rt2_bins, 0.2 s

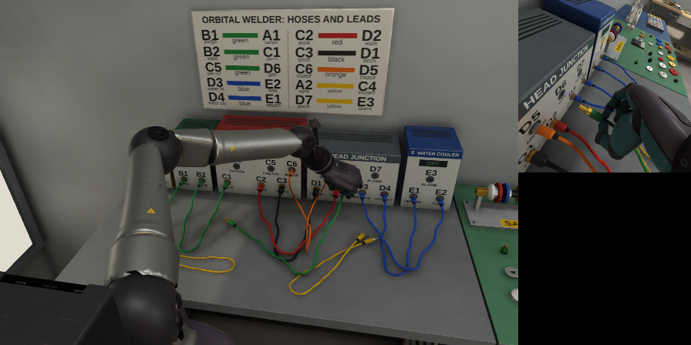R 701 -253 103, 33 1 -94, 3 -100 0, 0, tips 18 35 107, 19 53 108, 6 44 66, -10 42 58, -22 41 53. Base. Camera -269 -260 761, 83 21 -53, 21 -98 -5

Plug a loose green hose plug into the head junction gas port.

0 143 125 123 128 129 127 255 128 128 128 128 128 128 128 128 128 128 128 128 128 128 128 128 128 128
